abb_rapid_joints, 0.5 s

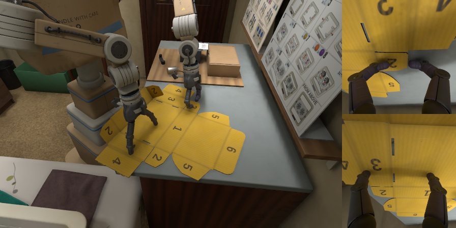R joints 100 5 -117 76 -61 4 63, 483 -114 16, 18 4 -98, -17 99 1, 126, tips 0 -75 146, 0 74 147. L joints 97 9 -118 70 -57 4 75, 517 149 2, 22 -4 -97, -18 98 -8, 39, tips 0 28 130, 0 -28 131. Torso joints 448. Base. Camera 844 -422 535, -46 58 -67, 78 62 1
T_ROB_R: MoveAbsJ [99.8,5.4,-116.7,76.2,-61.0,4.0,63.0], vmax, fine, tool0;
T_ROB_R: g_MoveTo 126.1;
T_ROB_R: Set_thumb [0.0,-74.8,146.0];
T_ROB_R: Set_index [0.0,73.6,146.8];
T_ROB_L: MoveAbsJ [97.3,8.5,-118.5,69.9,-57.3,3.6,75.1], vmax, fine, tool0;
T_ROB_L: g_MoveTo 38.9;
T_ROB_L: Set_thumb [0.0,27.9,130.0];
T_ROB_L: Set_index [0.0,-27.6,130.5];
Set_torso [447.6];
Set_base [0.0,0.0,0.0];

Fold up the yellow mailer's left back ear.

T_ROB_R: MoveAbsJ [98.9,3.2,-118.3,74.8,-62.1,3.5,62.8], vmax, fine, tool0;
T_ROB_R: g_MoveTo 117.0;
T_ROB_R: Set_thumb [0.0,-70.5,147.1];
T_ROB_R: Set_index [0.0,50.1,152.8];
T_ROB_L: MoveAbsJ [98.0,11.0,-116.4,72.3,-56.1,3.7,75.3], vmax, fine, tool0;
T_ROB_L: g_MoveTo 39.1;
T_ROB_L: Set_thumb [0.0,27.8,130.1];
T_ROB_L: Set_index [0.0,-27.7,130.4];
